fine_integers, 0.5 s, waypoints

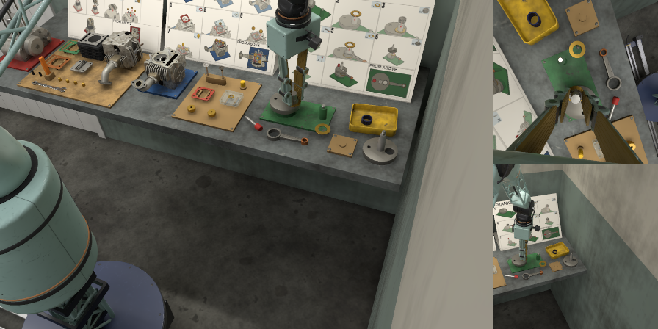R 650 -489 76, 1 0 -100, -87 49 0, 30. Camera -331 -835 906, 60 32 -73, 40 -91 -7
64964,-48920,7609,-15799,27066,-3,3019

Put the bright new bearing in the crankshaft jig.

64964,-48922,7511,-15801,27067,11,4148
